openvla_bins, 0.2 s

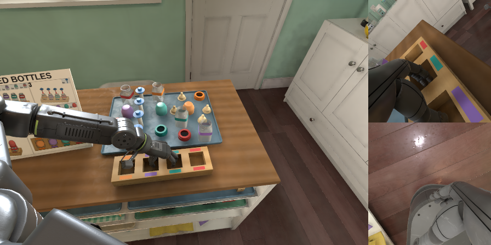R 273 681 683, -46 -14 88, 22 94 27, 81, tips 13 -10 103, 18 89 104, 3 90 105, -11 90 102, -24 88 86. L -75 149 642, 0 67 74, -99 9 -8, 56, tips 13 -5 105, 20 -73 106, 5 -74 106, -8 -34 54, -18 -33 49. Base. Head 22 48. Camera 1365, 0 -67 -74

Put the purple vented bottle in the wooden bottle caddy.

128 128 128 128 128 128 255 128 128 128 128 128 128 128 128 128 128 128 128 128 128 128 128 127 127 128 128 128 178 128 128 128 128 128 128 128 128 128 128 128 128 128 128 128 128 128 128 128 128
